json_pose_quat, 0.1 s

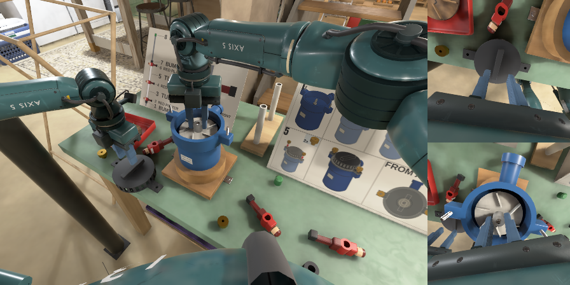R 495 135 180, 0 0 -100, 12 -99 0, 23. L 420 317 95, 0 0 -100, -33 -94 0, 34. Base. Head 11 46. Camera 107 16 523, 68 14 -72, 20 -98 0
{"right": {"position": [0.495, 0.135, 0.180], "rotation": [0.000, 0.998, 0.062, 0.002], "gripper": 0.023}, "left": {"position": [0.420, 0.317, 0.095], "rotation": [0.000, -0.986, 0.167, -0.001], "gripper": 0.034}, "base": [0.000, 0.000, 0.000], "head": [0.200, 0.798]}

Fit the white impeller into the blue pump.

{"right": {"position": [0.496, 0.134, 0.178], "rotation": [0.001, 0.998, 0.062, 0.002], "gripper": 0.000}, "left": {"position": [0.420, 0.316, 0.095], "rotation": [-0.001, -0.986, 0.167, 0.003]}}
